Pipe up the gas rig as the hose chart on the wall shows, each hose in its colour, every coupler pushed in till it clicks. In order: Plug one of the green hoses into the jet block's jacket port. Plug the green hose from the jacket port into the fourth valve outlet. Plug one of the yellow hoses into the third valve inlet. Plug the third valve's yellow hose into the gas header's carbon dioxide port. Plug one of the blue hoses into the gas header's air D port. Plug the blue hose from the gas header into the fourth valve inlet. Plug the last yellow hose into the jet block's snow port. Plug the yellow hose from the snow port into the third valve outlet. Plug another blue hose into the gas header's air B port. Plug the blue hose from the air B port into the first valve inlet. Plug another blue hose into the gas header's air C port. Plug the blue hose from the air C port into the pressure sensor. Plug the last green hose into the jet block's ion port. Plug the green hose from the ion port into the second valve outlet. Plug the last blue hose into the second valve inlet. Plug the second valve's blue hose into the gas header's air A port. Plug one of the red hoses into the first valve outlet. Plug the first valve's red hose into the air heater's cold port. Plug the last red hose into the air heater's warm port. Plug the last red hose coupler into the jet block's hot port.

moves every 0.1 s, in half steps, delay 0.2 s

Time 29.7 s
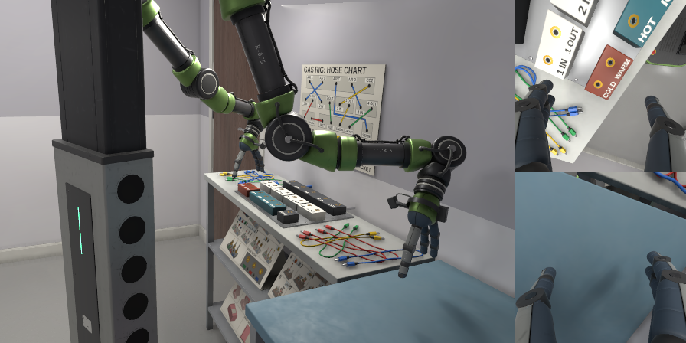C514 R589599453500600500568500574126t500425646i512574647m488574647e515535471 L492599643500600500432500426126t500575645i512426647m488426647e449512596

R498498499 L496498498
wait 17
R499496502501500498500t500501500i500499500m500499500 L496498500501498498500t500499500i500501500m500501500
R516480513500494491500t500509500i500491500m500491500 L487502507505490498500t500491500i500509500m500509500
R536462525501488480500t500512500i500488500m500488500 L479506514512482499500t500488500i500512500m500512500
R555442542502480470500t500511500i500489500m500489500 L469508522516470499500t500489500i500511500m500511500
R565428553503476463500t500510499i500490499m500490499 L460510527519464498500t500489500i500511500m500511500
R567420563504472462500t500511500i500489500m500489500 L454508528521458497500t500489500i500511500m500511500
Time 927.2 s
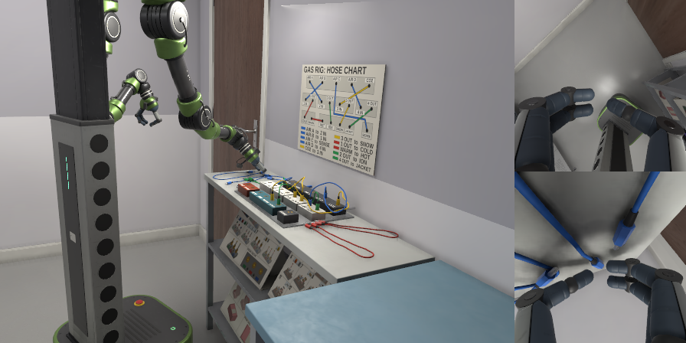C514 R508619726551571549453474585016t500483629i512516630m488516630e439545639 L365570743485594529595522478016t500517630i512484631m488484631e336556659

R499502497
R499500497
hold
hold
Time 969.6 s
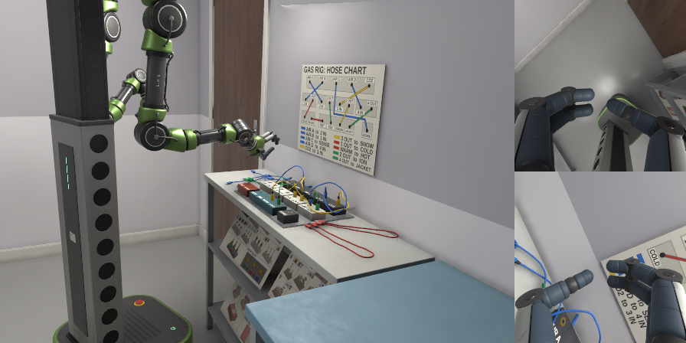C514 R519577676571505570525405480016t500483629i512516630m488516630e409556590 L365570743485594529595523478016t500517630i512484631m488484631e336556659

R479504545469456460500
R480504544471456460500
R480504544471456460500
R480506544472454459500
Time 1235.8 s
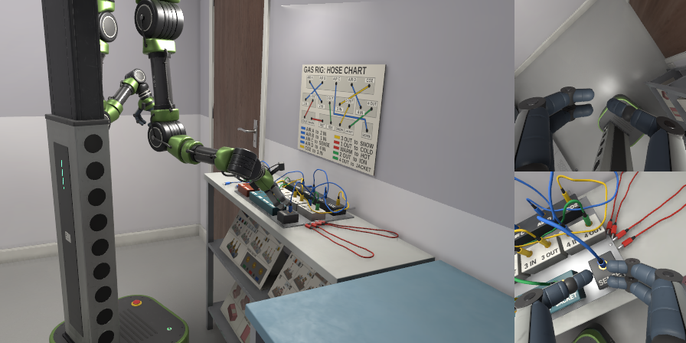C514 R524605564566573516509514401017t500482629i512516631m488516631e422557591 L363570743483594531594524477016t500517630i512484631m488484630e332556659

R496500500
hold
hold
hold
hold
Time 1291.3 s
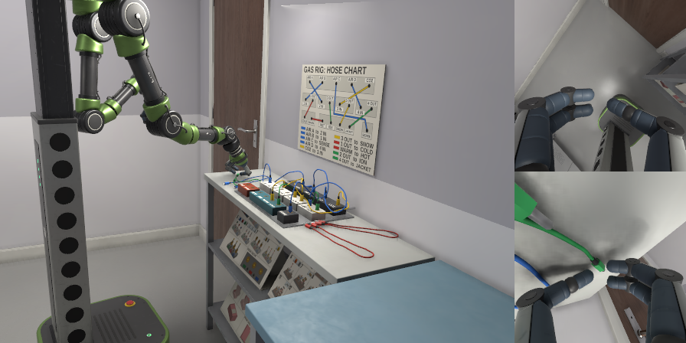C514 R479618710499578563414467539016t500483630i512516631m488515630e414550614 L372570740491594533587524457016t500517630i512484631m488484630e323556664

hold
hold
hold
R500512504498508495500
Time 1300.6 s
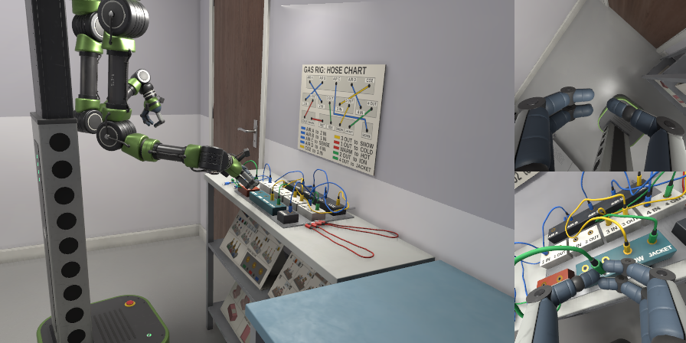C514 R499601602572560534521527406000t500491630i512512632m488504629e380557587 L372570740491594533587524457016t500517630i512484631m488484630e323556664

hold
hold
R509504505
R521508508499500502500
R530512511
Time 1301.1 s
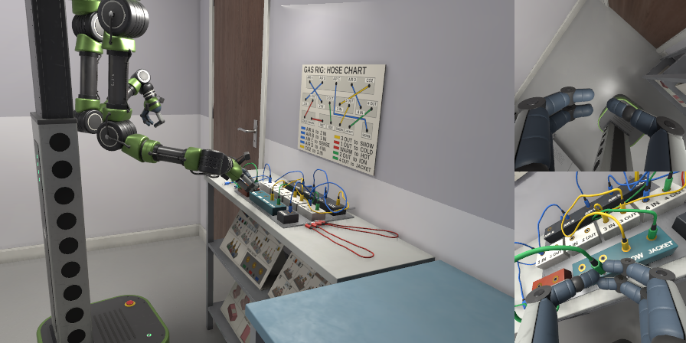C514 R500602602572561533520528406000t500491630i512512632m488503629e381557587 L372570740491594533587524457016t500517630i512484631m488484630e323556664

R535514511496500503500
R533518510
R530518511496500503500
R524518510496500503500
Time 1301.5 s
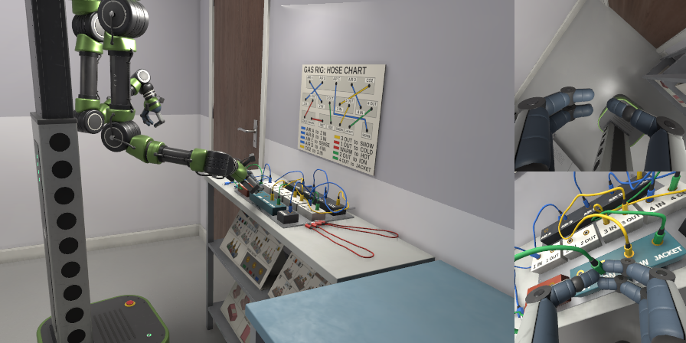C514 R505605604571562533520527406000t500491630i512512632m488503629e386557585 L372570740491594533587524457016t500517630i512484631m488484630e323556664

R516518508496500503500
R510516507
R504512505
R503510504
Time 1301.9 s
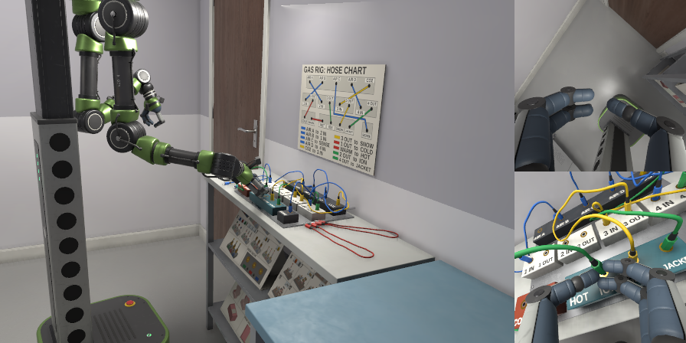C514 R508608605571563531519525405000t500491630i512512632m488503629e389557585 L372570740491594533587524457016t500517630i512484631m488484630e323556664

R499508502
R498508499496500503500
R495508497495500506500
R495508497493500510500t500505498i500489493
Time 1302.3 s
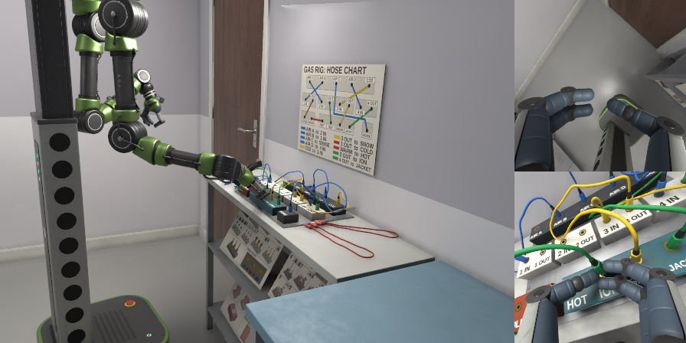C514 R509610606570564531519525405000t500491630i512512632m488503628e391557584 L372570740491594533587524457016t500517630i512484631m488484630e323556664

R493508496492500512500t500506497i500489492
R492508498493500510500t500507496i500488492m500500499
Rt500508495i500487491m500499499
Rt500509495m500498499
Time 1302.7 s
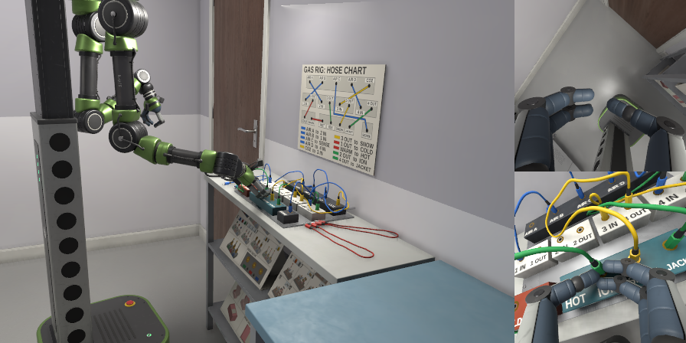C514 R509610605568568528518522404000t500491630i512511632m488502628e391557584 L372570740491594533587524457016t500517630i512484631m488484630e323556664

Rm500499500
hold
hold
hold
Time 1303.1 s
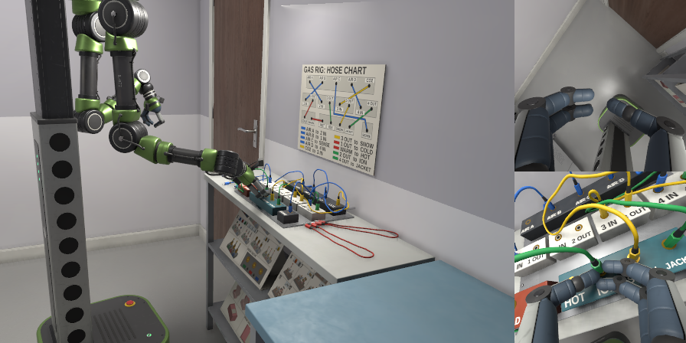C514 R509611605566570527518520404000t500491630i512511631m488501627e391557584 L372570740491594533587524457016t500517630i512484631m488484630e323556664

R495504497495502511500
R495502497488502519500
R495500497483502525500
R496498498483500525500t500510494i500488493
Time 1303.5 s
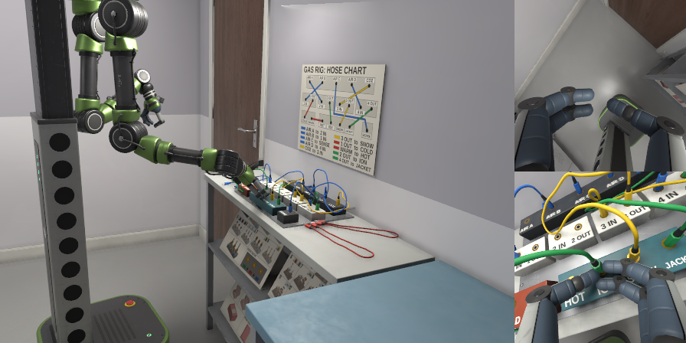C514 R508611605564573525517518403000t500491630i512510630m488501627e392557584 L372570740491594533587524457016t500517630i512484631m488484630e323556664

R498498499482500527500t500508495i500496501m500496499
R498496499483500525500
R499498497486500518500i500496500
Rt500508495m500495498
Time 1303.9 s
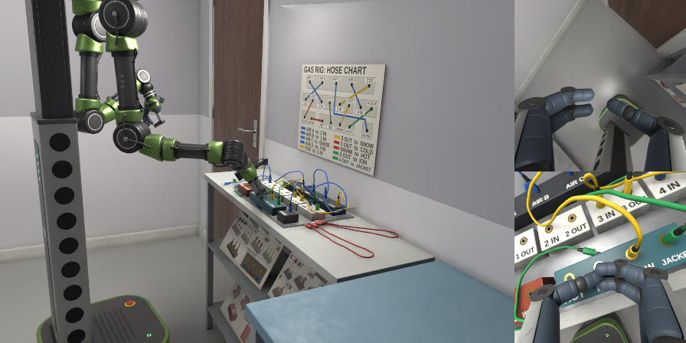C514 R508611605554582518515512402000t500496627i512503627m488502628e394557584 L372570740491594533587524457016t500517630i512484631m488484630e323556664

R498498499
Ri500496498
Rt500504498i500499500m500498500
Rt500499500i500502502m500502502
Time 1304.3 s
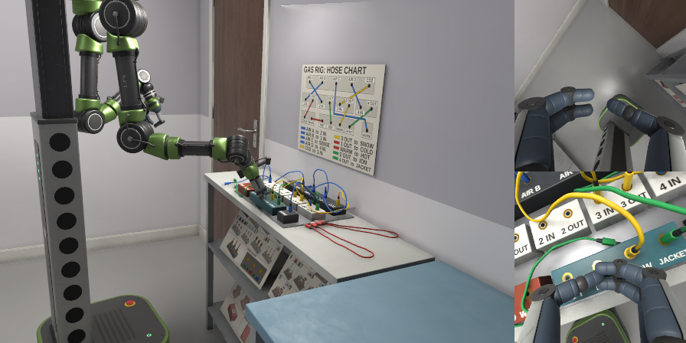C514 R508611605548586514514508401000t500496628i512502628m488501628e397557584 L372570740491594533587524457016t500517630i512484631m488484630e323556664

Rt500499500i500503502
hold
Rt500501499i500501501
hold
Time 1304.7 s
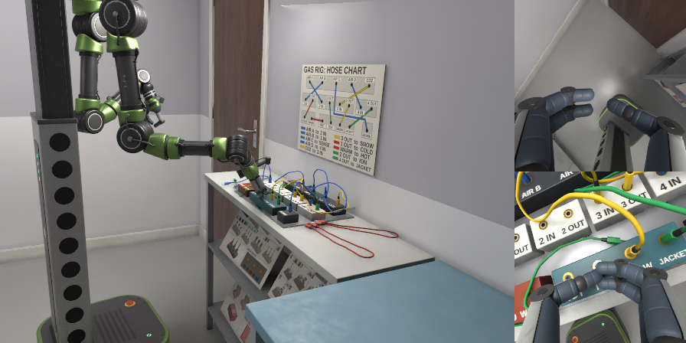C514 R508611605549586514514508401000t500494629i512504629m488503629e397557584 L372570740491594533587524457016t500517630i512484631m488484630e323556664

hold
R497472501497498496500i500499500
R494444504493492492500t500499500i500501501m500503501
R488414510486482479500t500494500i500506501m500508501
R482402518478470469500t500489500i500511501m500512501
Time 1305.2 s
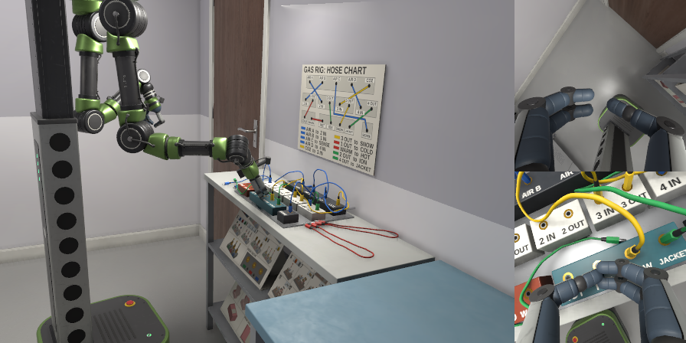C514 R508611605549586514515508401000t500494629i512505630m488503629e397557584 L372570740491594533587524457016t500517630i512484631m488484630e323556664

R477410522473462461500i500510500
R476424526470458458500i500507500m500507500
R477444528468456457500
R478458529469454455500
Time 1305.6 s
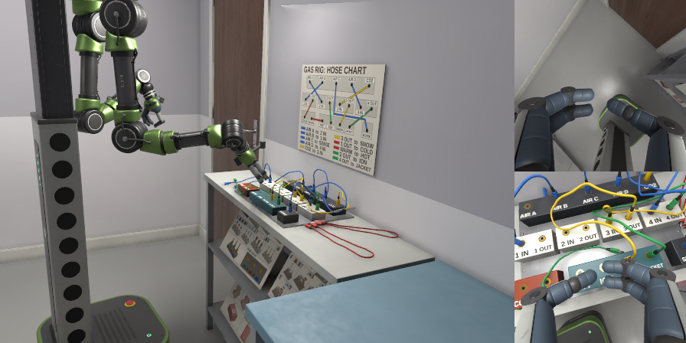C514 R506596607559580513528494404010t500485629i512513630m488513630e392557584 L372570740491594533587524457016t500517630i512484631m488484630e323556664

R477470531470452458500
R479476532470452458500
R478480534471450460500
R480484535470450462500
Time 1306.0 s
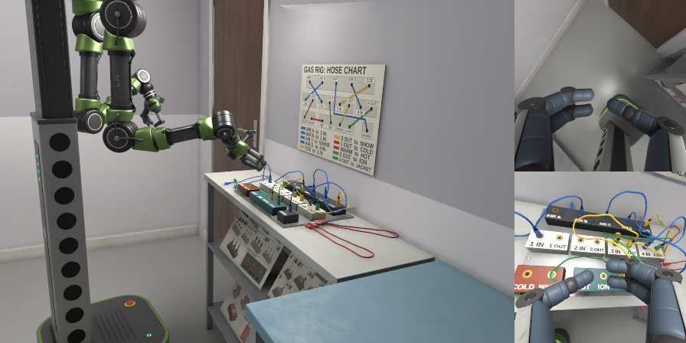C514 R503588612573566517547469417015t500483629i512516631m488516630e385557584 L372570740491594533587524457016t500517630i512484631m488484630e323556664

R481486533472448463500
R481488533472446463500
R481492533473446464500
R482492531473446464500
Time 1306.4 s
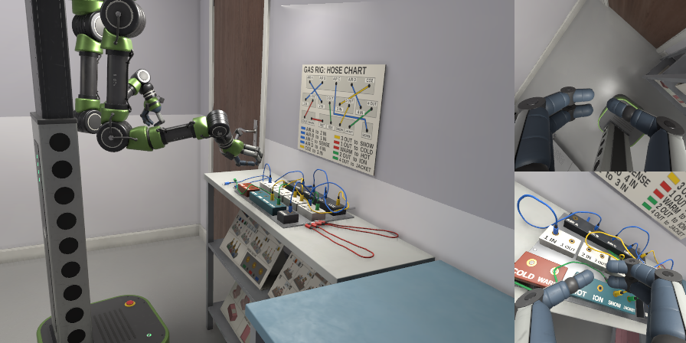C514 R500585618580552529558445440016t500483629i512516631m488516630e380557583 L372570740491594533587524457016t500517630i512484631m488484630e323556664

R484492532473446464500
R483492534473446464500
R483494534474448462500
R483494534475448460500
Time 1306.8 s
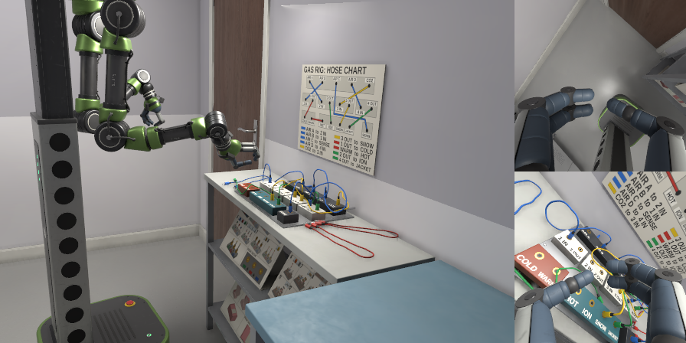C514 R497583624578542546558425468016t500483629i512516631m488516630e379557583 L372570740491594533587524457016t500517630i512484631m488484630e323556664

R482496536476448459500
R484496537476450459500
R484496537474450458500
R484496537474450458500
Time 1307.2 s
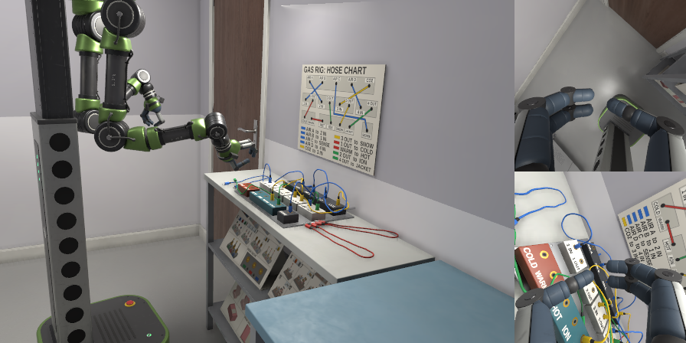C514 R494582630570533563546411496016t500483629i512516631m488516630e378557583 L372570740491594533587524457016t500517630i512484631m488484630e323556664

R484496537473450460500
R485498537473450460500
R484500539473448461500
R485502542473448461500
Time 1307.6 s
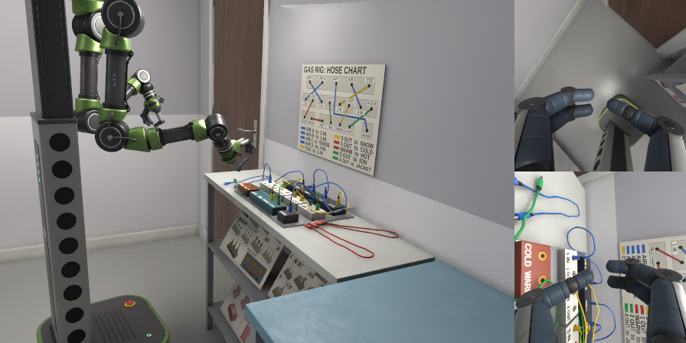C514 R492582636557528577521404519016t500483629i512516631m488516630e379557582 L372570740491594533587524457016t500517630i512484631m488484630e323556664

R484502544472448463500
R484502545472446463500
R484504545471446465500
R484508548473446466500
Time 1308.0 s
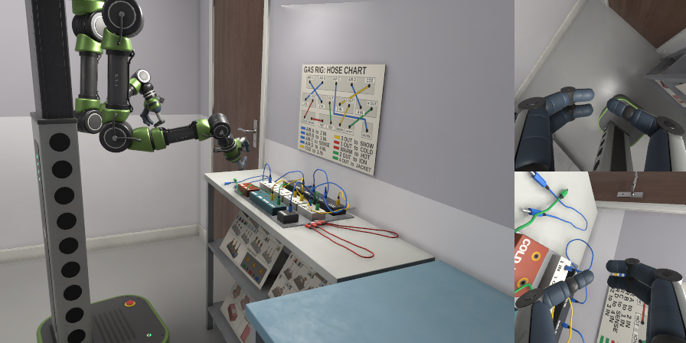C514 R489582645536531588488408538016t500483629i512516631m488516630e384557582 L372570740491594533587524457016t500517630i512484631m488484630e323556664

R484510553473448466500
R483514556471448465500
R482518562470446467500
R479524568470446467500
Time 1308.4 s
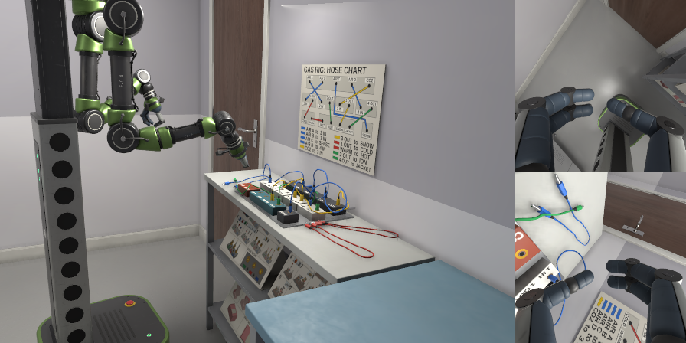C514 R486584652518539590462418543016t500483629i512516631m488516630e388557583 L372570740491594533587524457016t500517630i512484631m488484630e323556664

R478534579470446467500
R476546587471448465500
R475560597471448465500
R475572602471448465500
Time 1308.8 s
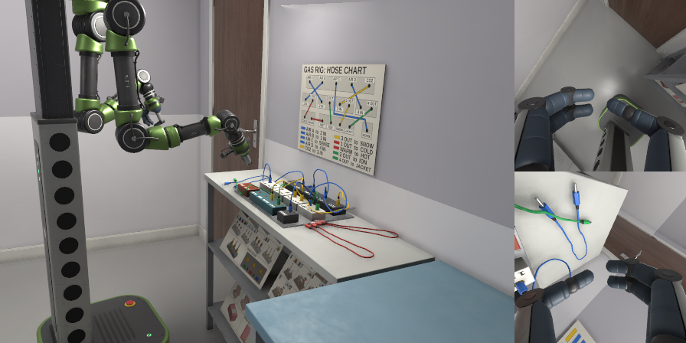C514 R483588663500553585435435540016t500483629i512516631m488516630e394557586 L372570740491594533587524457016t500517630i512484631m488484630e323556664

R475588597470448467500
R479596586472452468500
R483590561476460472500
R488576537482470477500
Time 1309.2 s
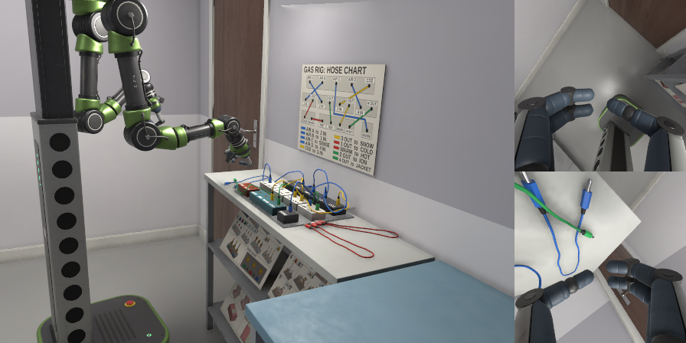C514 R479600679487568573414456526016t500483629i512516631m488516630e401557591 L372570740491594533587524457016t500517630i512484631m488484630e323556664

R495548515
R496524503496492494500
R498508499
hold
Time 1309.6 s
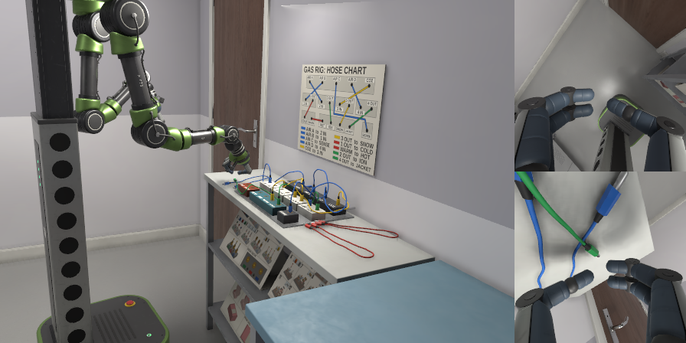C514 R477613687484577561405471512016t500483629i512516631m488516630e405556597 L372570740491594533587524457016t500517630i512484631m488484630e323556664

hold
hold
R499506497
R499516497
R498524495
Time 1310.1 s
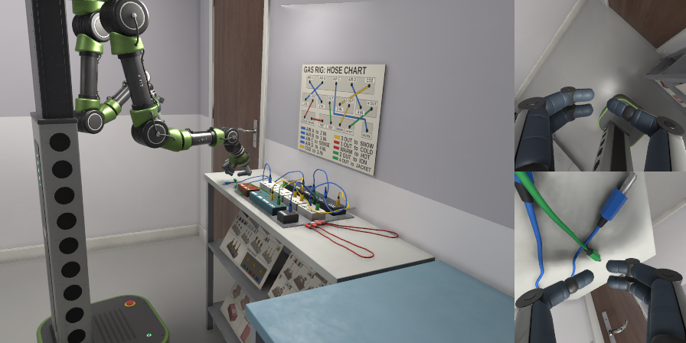C514 R477615687484578561405471511016t500483629i512516631m488516630e406555597 L372570740491594533587524457016t500517630i512484631m488484630e323556664

R498526495
R497524496
R499518497
hold
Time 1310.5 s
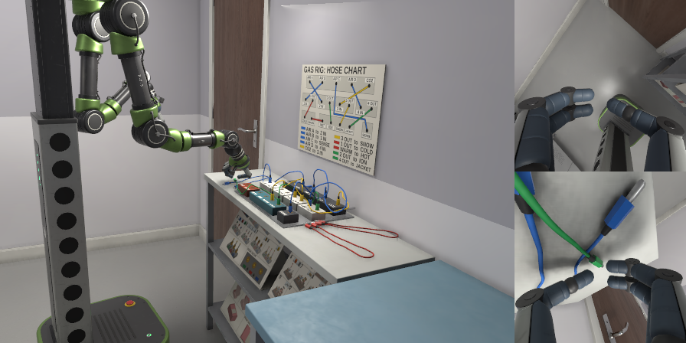C514 R477618686484578561405471511016t500483629i512516631m488516630e406555597 L372570740491594533587524457016t500517630i512484631m488484630e323556664

hold
hold
hold
R500502500498500504500t500504500i500495500m500495500
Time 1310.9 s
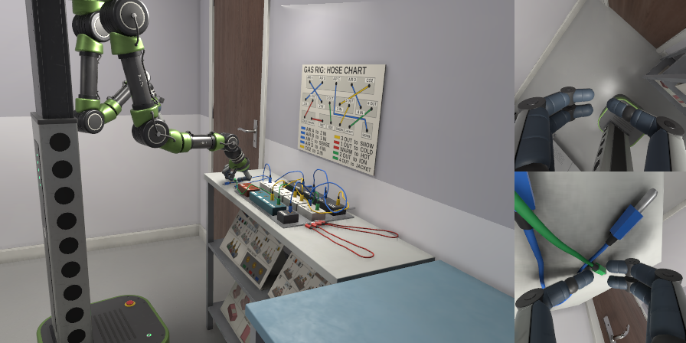C514 R477620686484578561405471511016t500483629i512516631m488516630e406555597 L372570740491594533587524457016t500517630i512484631m488484630e323556664

R500504500497498505500
R502506501498498508500t500504500i500495500
R501506498498500508500t500504500i500495500m500495500
R501504498t500499501i500499500m500495500
hold
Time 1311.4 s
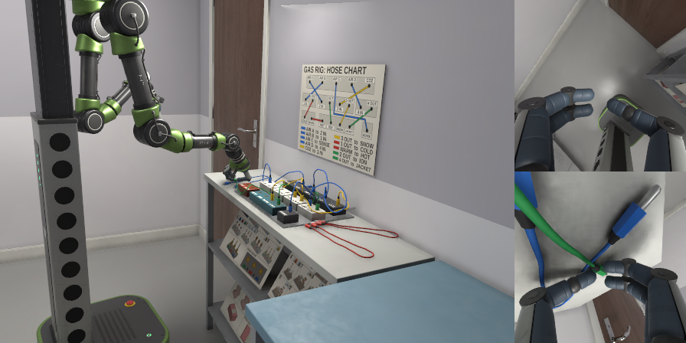C514 R477621687482578560405469511008t500487629i512512631m488512630e407555598 L372570740491594533587524457016t500517630i512484631m488484630e323556664

R498506499499500502500i500500499m500495500
Rm500495501
hold
Rm500496501
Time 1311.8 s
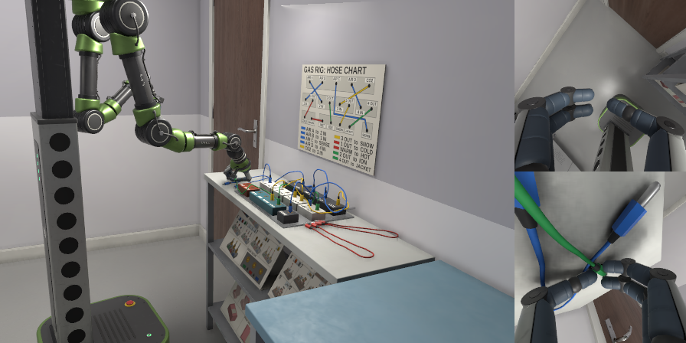C514 R477621687480578560406467511005t500488629i512512631m488507630e408555599 L372570740491594533587524457016t500517630i512484631m488484630e323556664

Rt500499501m500501500
Rt500501500i500498500m500500499
hold
Rt500501500i500498499
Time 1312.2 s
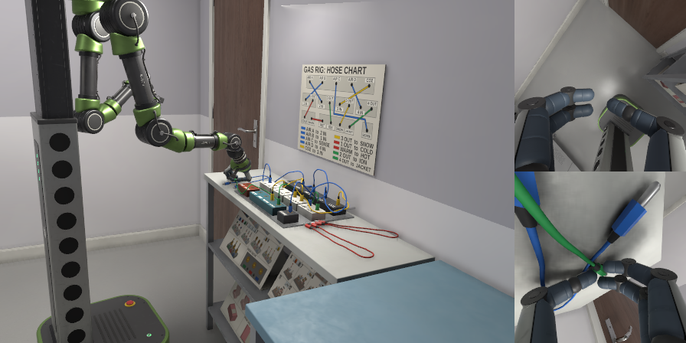C514 R477621687480578560406467511003t500488629i512512630m488503630e409555599 L372570740491594533587524457016t500517630i512484631m488484630e323556664

hold
hold
Rt500503498i500496498m500498499
Rt500506496i500493497m500495498
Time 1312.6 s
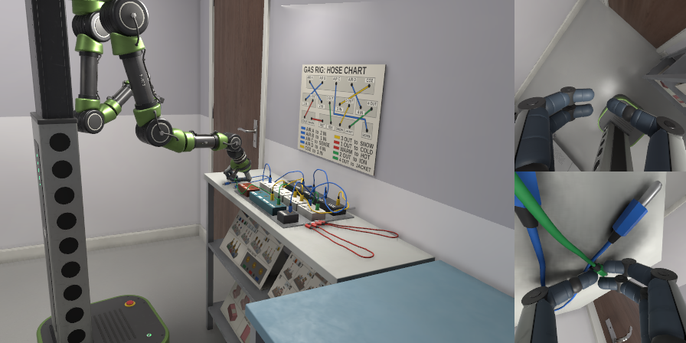C514 R477621687480578560406467511002t500489628i512512631m488503629e409555599 L372570740491594533587524457016t500517630i512484631m488484630e323556664

Rt500509495i500491496m500494497
hold
Rm500496498
R497502496i500490496
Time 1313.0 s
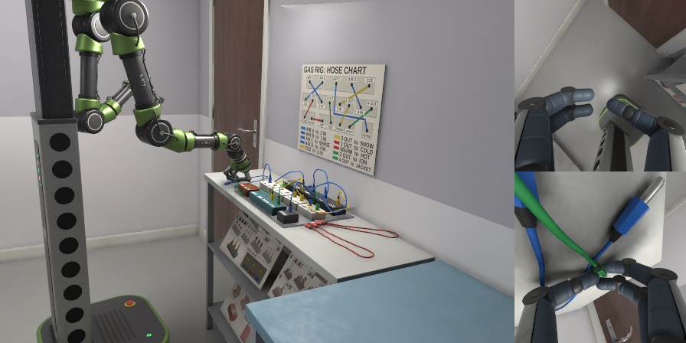C514 R477621687480578560406467511000t500491626i512512630m488500628e409555599 L372570740491594533587524457016t500517630i512484631m488484630e323556664

R497494496
R497486496
R499478497
R498470499t500504499i500493496m500499500
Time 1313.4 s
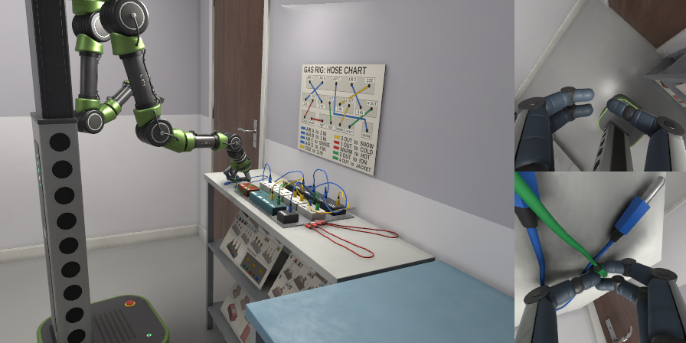C514 R477621687480578559406467511000t500492626i512512631m488499628e408555599 L372570740491594533587524457016t500517630i512484631m488484630e323556664

R498470499t500501500i500495497m500501501
R498474499
hold
Rt500503499m500499500
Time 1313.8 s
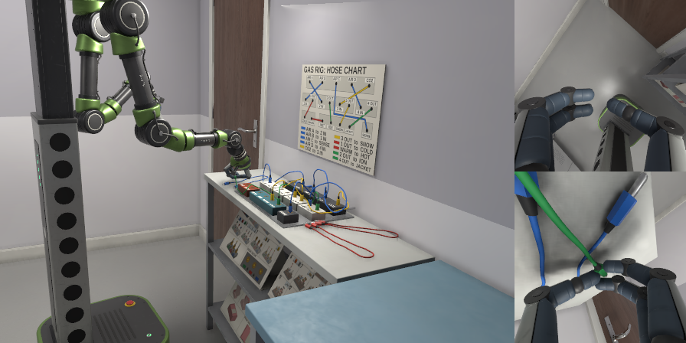C514 R477617687480578560406467511000t500491627i512512631m488500628e408555599 L372570740491594533587524457016t500517630i512484631m488484630e323556664

hold
hold
hold
R500478496502500501500
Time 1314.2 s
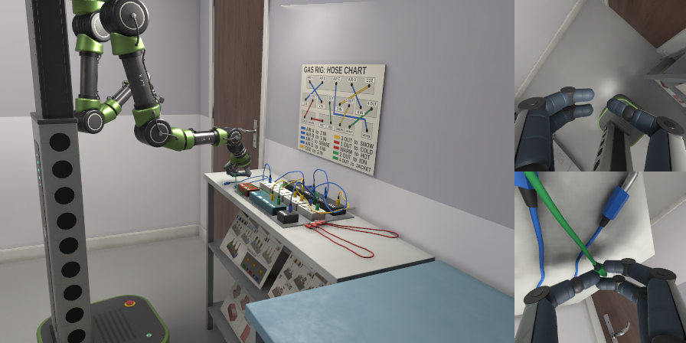C514 R477615687480578560406467511000t500491628i512512631m488500629e408555599 L372570740491594533587524457016t500517630i512484631m488484630e323556664

R499456493504500502500
R499430488508500502500
R497414487510500503500
R500404487510500503500
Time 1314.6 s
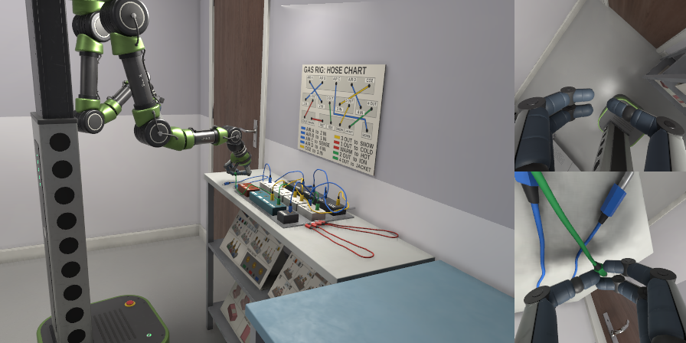C514 R477613686479577560407466511000t500491628i512512631m488500629e407555598 L372570740491594533587524457016t500517630i512484631m488484630e323556664

R500398487510500503500
R503398486510500503500t500504498i500494497m500498499
R503398486512500504500t500505497i500493496
R505400487510500503500t500506496i500492496m500497498
